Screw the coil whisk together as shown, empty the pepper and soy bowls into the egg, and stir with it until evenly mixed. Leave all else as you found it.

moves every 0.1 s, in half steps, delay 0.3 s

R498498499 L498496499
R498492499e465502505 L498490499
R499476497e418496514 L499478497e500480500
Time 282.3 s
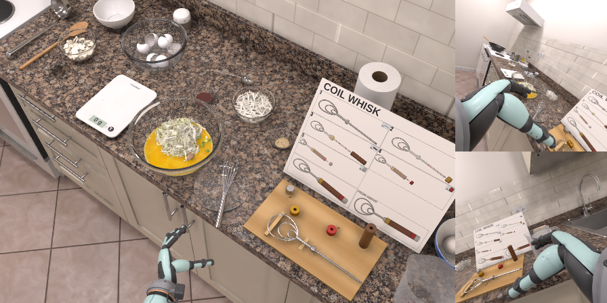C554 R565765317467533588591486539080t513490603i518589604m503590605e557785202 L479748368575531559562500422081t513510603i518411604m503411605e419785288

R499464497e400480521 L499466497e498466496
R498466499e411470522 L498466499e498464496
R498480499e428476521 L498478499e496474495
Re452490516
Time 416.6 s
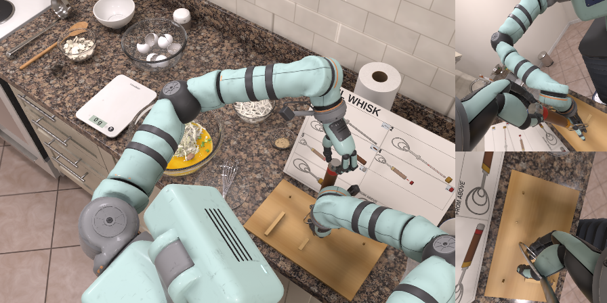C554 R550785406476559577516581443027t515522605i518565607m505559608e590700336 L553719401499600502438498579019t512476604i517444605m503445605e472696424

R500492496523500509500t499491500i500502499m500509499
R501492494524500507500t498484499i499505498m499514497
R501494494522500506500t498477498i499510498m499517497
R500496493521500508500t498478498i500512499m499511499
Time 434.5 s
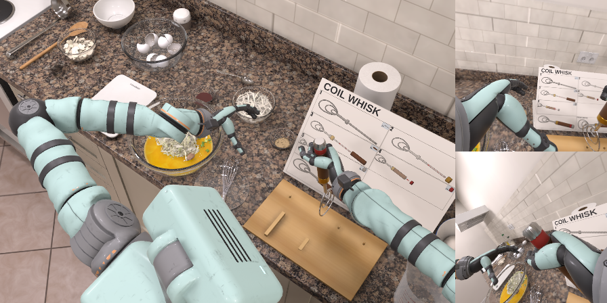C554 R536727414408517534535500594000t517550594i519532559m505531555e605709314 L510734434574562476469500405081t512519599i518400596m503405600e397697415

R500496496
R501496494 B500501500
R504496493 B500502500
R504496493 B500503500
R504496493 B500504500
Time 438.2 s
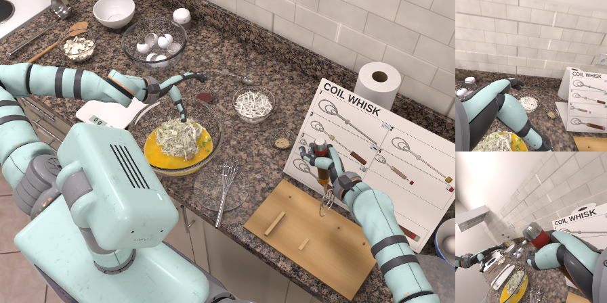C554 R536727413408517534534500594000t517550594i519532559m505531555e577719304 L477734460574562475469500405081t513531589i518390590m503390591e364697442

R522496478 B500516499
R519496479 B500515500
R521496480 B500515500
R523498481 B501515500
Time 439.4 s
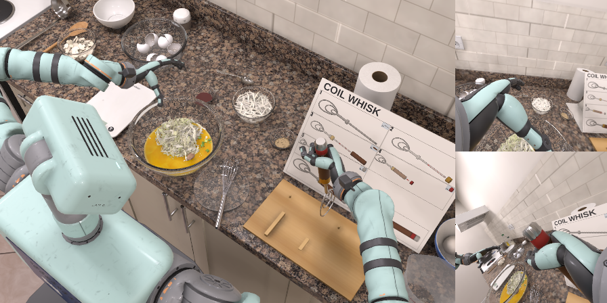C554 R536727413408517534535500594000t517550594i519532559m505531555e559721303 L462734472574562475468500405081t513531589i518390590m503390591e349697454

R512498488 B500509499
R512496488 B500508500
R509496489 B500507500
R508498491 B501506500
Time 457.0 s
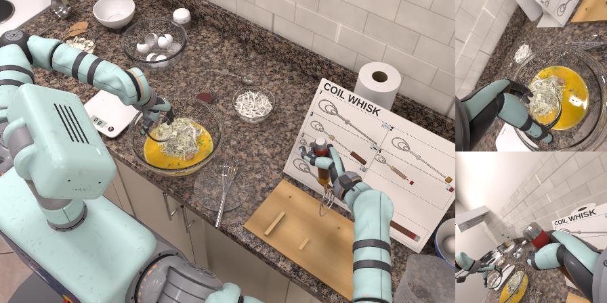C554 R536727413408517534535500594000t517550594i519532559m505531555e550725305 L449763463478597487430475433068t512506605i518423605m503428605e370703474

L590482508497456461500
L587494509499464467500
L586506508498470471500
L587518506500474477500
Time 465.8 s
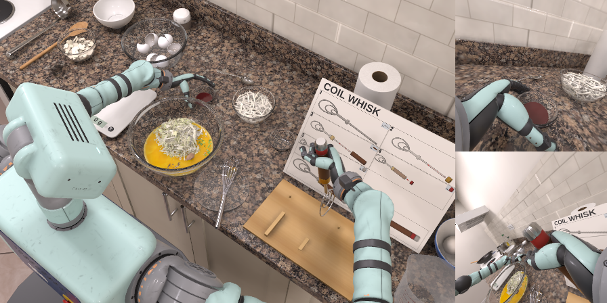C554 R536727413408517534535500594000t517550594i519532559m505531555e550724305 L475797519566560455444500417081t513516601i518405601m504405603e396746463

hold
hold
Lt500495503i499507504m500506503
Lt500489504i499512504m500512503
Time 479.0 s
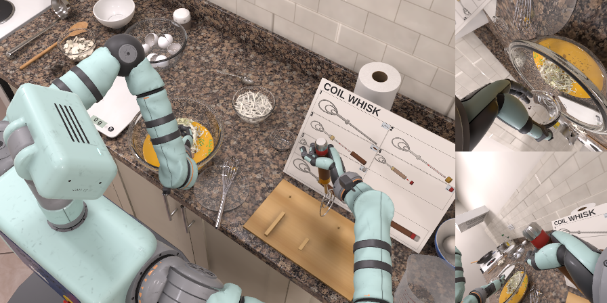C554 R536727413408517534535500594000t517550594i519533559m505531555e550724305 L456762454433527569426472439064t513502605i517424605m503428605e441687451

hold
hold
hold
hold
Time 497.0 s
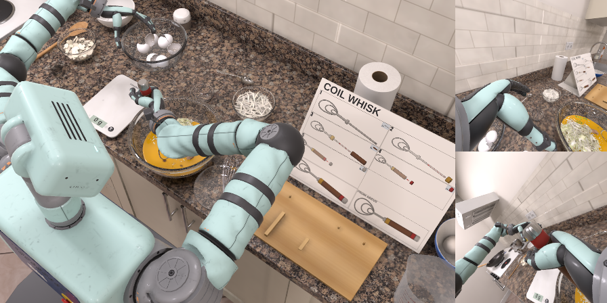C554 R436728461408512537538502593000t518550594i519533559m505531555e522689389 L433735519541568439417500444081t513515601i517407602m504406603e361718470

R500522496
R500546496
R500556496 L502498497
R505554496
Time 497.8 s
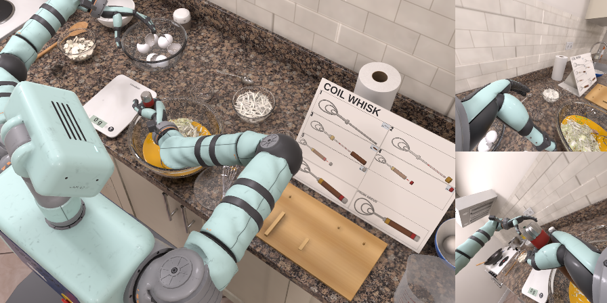C554 R436740461408511537538502593000t518550594i519533559m505531555e522701390 L433735519541568439417500444081t513515601i517407602m504406603e362718470

R551496504e526498478
R549498515
R545496526
R539494537
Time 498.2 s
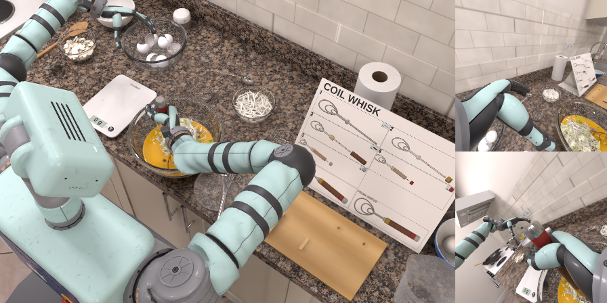C554 R445741459408512537538502593000t518550594i519533559m505531556e529702385 L433735519541568440417500444081t513515601i517407602m504406603e361718470

R528496544
R513496549
R500496556
R488496556
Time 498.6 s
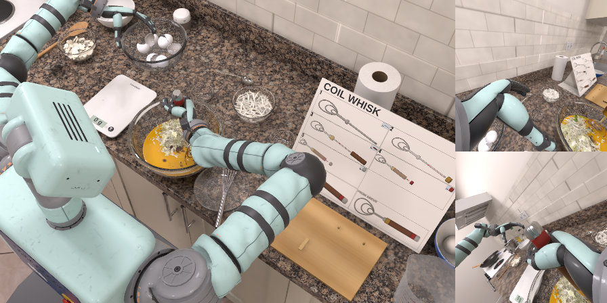C554 R454741464408511537538502593000t518550594i519533559m505531555e533704382 L433735519541568439417500444081t513515601i517407602m504406603e361718470

R476496553
R463496548 L500496496
R455496538
R447496532e440504535
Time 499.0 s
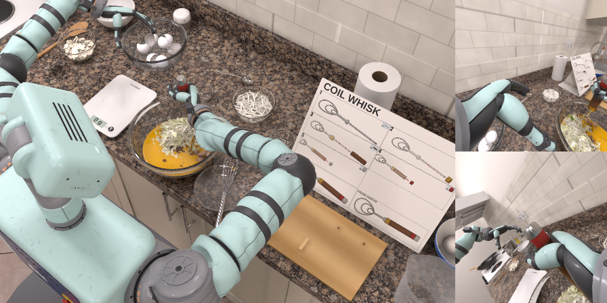C554 R456741477408512537537502593000t518550594i519533559m505531555e528709386 L433735519541568440417500444081t513515601i517407602m504406603e361718470

R440496520e442500531
R436496507e447498527
R436498495e452490523
R438496483e459484518
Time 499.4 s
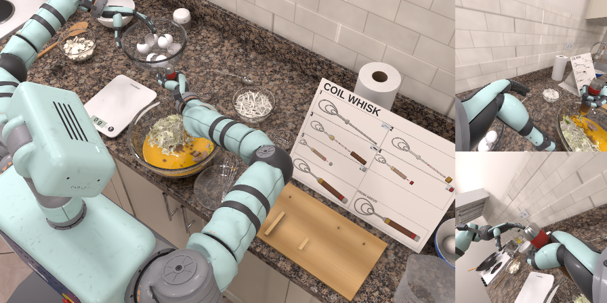C554 R448742486408512537537502593000t518550594i519533559m505531555e517711393 L433735519541568439417500444081t513515601i517407602m504406603e361718470

R444498465e472482512
R456500452e483484509
R475500439e502482501
R493500433e517484494
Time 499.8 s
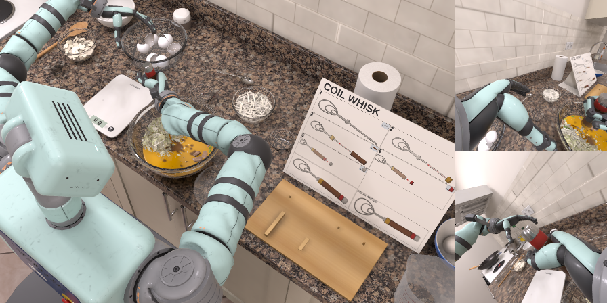C554 R433742488408513537537502593000t518550594i519533559m505531555e507708398 L433735519541568439417500444081t513515601i517407602m504406603e361718470

R511498437
R524498440500500504500
R537498448
R548498456
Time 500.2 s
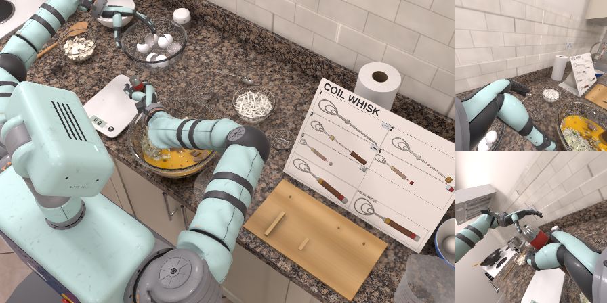C554 R428743476408513538538501592000t518550594i519533559m505531555e508702398 L433735519541568439417500444081t513515601i517407602m504406603e361718470

R559498467
R567498481
R568496503e543504470
R563494523e528506479
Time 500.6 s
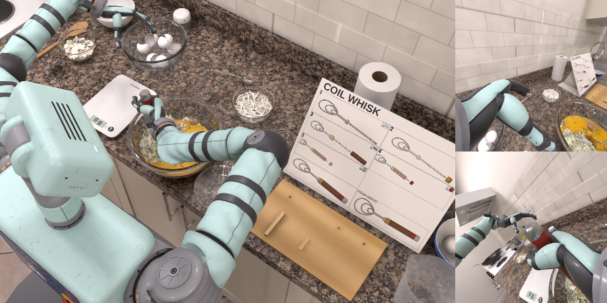C554 R436743466408512538538501592000t518550594i519533559m505532556e518700393 L433735519541568439417500444081t513515601i517407602m504406603e361718470

R545494542e508512493
R524494558e487520511
R501490566e472524521
R483492564e458522529
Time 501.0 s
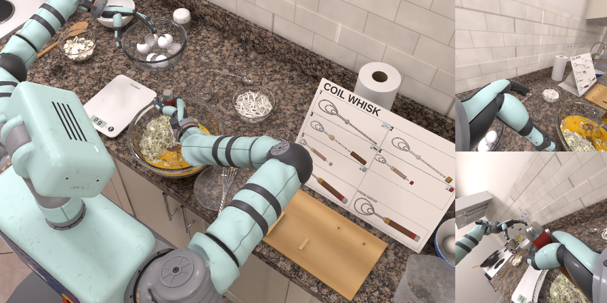C554 R450743467408511538538502592000t518550594i519533559m505531556e527702387 L433735519541568440417500444081t513515601i517407602m504406603e361718470

R467492557e445514535
R453490549
R442492536
R433492524
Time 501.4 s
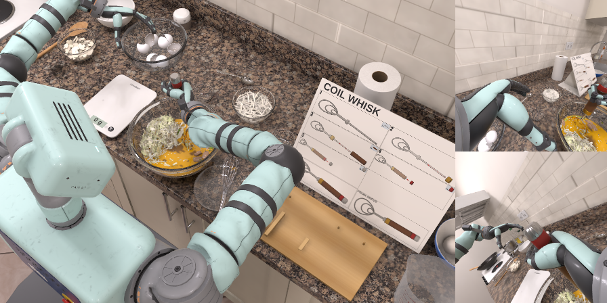C554 R452742479408511537537502593000t518550594i519533559m505531556e522707390 L433735519541568440417500444081t513515601i517407602m504406603e361718470

R428492509
R426494492
R430494473
R440494456
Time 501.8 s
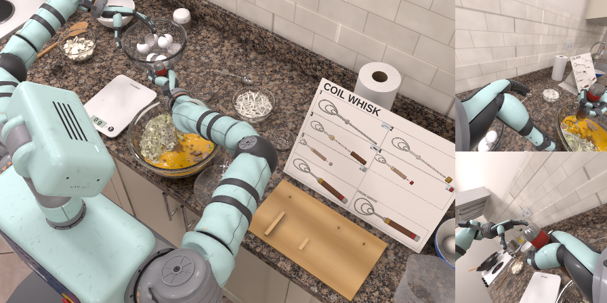C554 R440741490408512537537502593000t518550594i519533559m505531555e509708397 L433735519541568439417500444081t513515601i517407602m504406603e361718470

R459496439e488472505
R478498427e505472499
R496498424e523480492
R513498426e535488488
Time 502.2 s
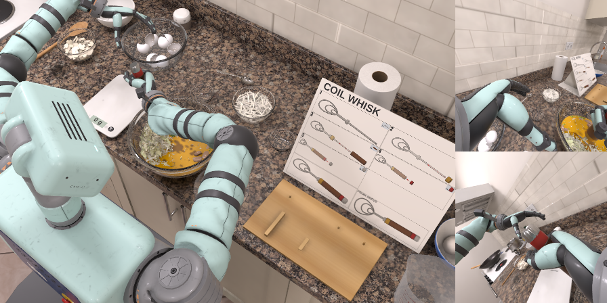C554 R426741486408513537538501593000t518550594i519533559m505531555e501703400 L433735519541568439417500444081t513515601i517407602m504406603e361718470

R529498434e545488482
R543500442e549496480
R555500453e554502476
R564502466e559502470
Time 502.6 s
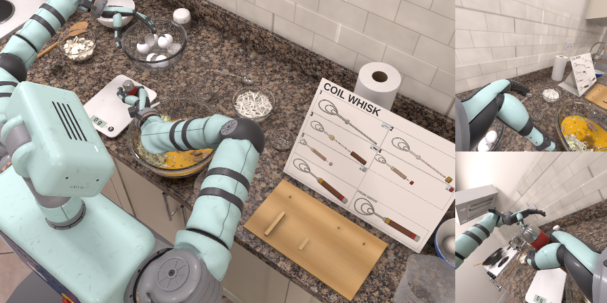C554 R424741473408513538538501592000t518550594i518533559m504532555e505697399 L433735519541568439417500444081t513515601i517407602m504406603e361718470

R570502483e552502470
R571500502e544504472
R560500524e534510478
R548502537e519514488
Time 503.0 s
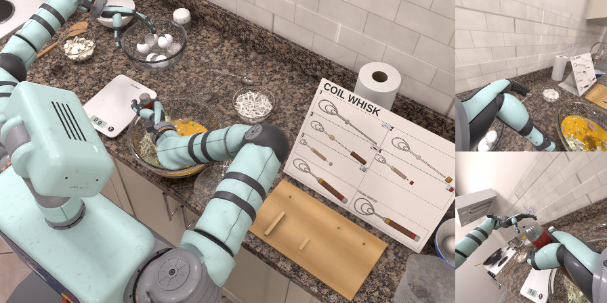C554 R436742462408512538538501592000t518550594i519533559m505532556e517696393 L433735519541568439417500444081t513515601i517407602m504406603e361718470

R527498525498500499500e507508495
R509494508
hold
hold
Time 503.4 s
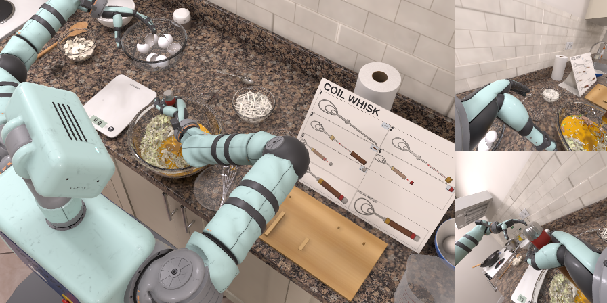C554 R450743467408511537538502593000t518550594i519533559m505531556e525698388 L433735519541568439417500444081t513515601i517407602m504406603e361718470

R501496494
hold
hold
hold
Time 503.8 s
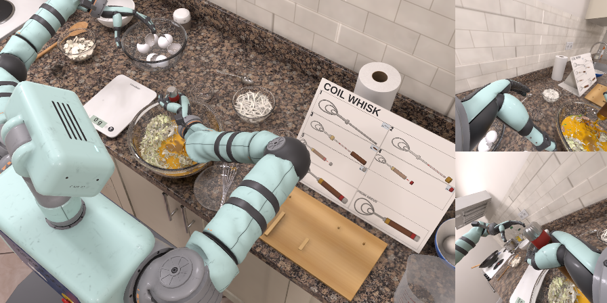C554 R451743468408511537538503593000t518550594i519533559m505531556e525699388 L433735519541568439417500444081t513515601i517407602m504406603e361718470

R500496496
R500496496501500498500
R500496496
hold
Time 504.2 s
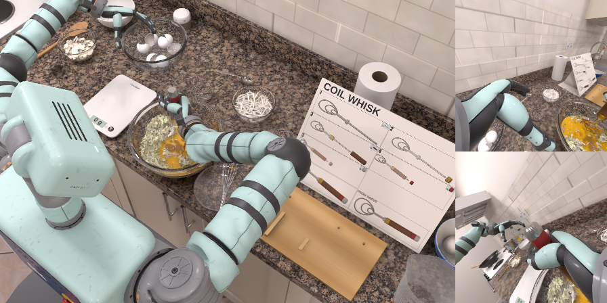C554 R451743468408511537538502592000t518550594i519533559m505531556e525699388 L433735519541568439417500444081t513515601i517407602m504406603e361718470

hold
R500496500
R500498516
R498498536
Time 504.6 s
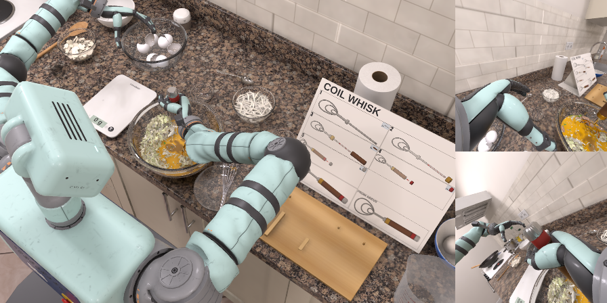C554 R451743468408511538538502592000t518550594i519533559m505531556e525699388 L433735519541568439417500444081t513515601i517407602m504406603e361718470

R488496549
R475496550e455512529
R457496547e443512534
R443494538e440512532
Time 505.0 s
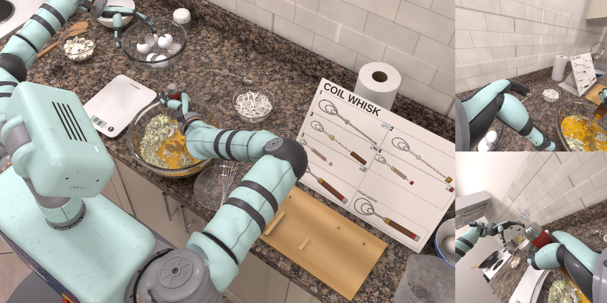C554 R451743472408511537538502593000t518550594i519533559m505531555e524701389 L433735519541568440417500444081t513515601i517407602m504406603e361718470

R431492523e436502530
R426492503e438494527
R431492479e452484518
R442490457e465474512
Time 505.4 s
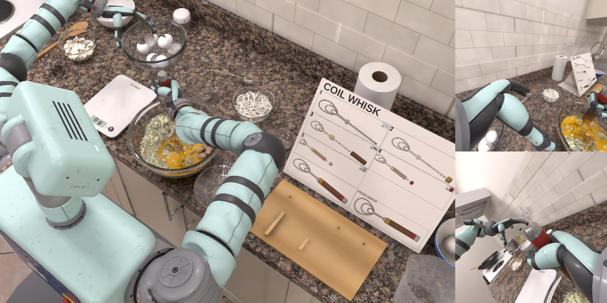C554 R442743484408511537537502593000t518550594i519533559m505531555e513704396 L433735519541568439417500444081t513515601i517407602m504406603e361718470

R462490438e489472503
R483490425e509476496
R508492423e528476488
R526492427e537480484
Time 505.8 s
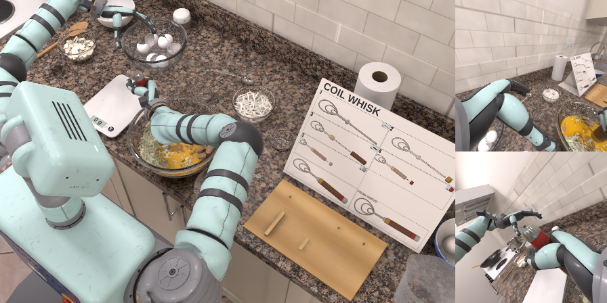C554 R429743482408512537538502593000t518550594i519533559m505531555e503699400 L433735519541568439417500444081t513515601i517407602m504406603e361718470

R541492434e547486479
R556494444e558494471
R565494459e558494469
R572496475e558496464
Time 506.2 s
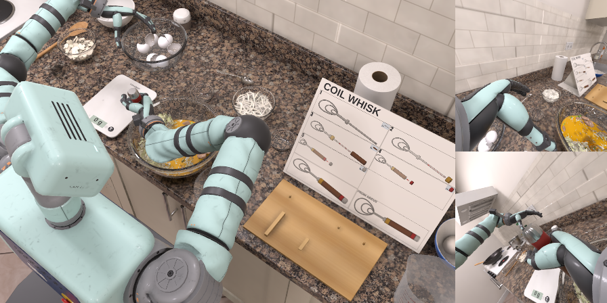C554 R428741466408512538538501592000t518550594i518533559m504532556e508693397 L433735519541568439417500444081t513515601i517407602m504406603e361718470

R575498495e552506466
R573496514e540502470
R562500536e524508482 Le503500499
R548498553e510518494
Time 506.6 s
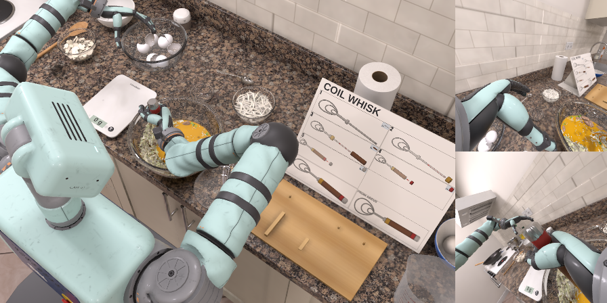C554 R442741457408511538538501592000t518550594i519533559m505532556e521692390 L433735519541568439417500444081t513515601i517407602m504406603e361718470

R526498563e488520512
R505498568e468518528
R481500565e454520536
R460500560e446524538
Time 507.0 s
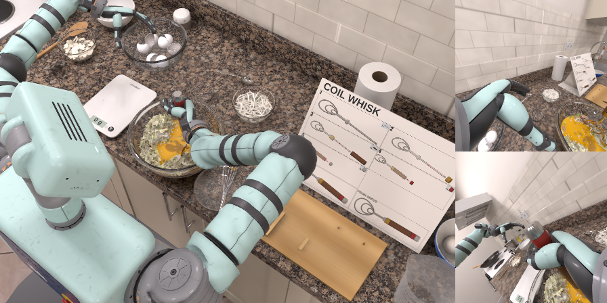C554 R455741465408511537538502593000t518550594i519533559m505531556e527694386 L433735519541568440417500444081t513515601i517407602m504406603e361718470

R445500547e438520538
R435500532e436512534
R427498513e439506529
R426498492e444498525
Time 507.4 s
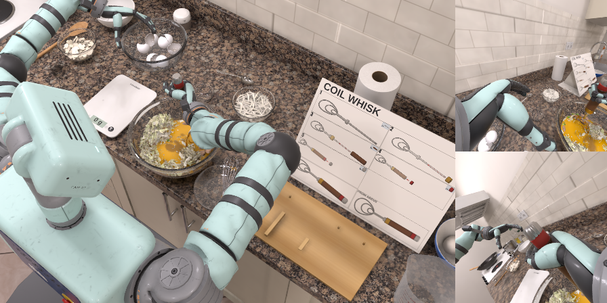C554 R452742480408511537537502593000t518550594i519533559m505531555e519699392 L433735519541568440417500444081t513515601i517407602m504406603e361718470

R437498466e460486516
R453496445e483478506
R484496433e506478497
R513496426e531478486
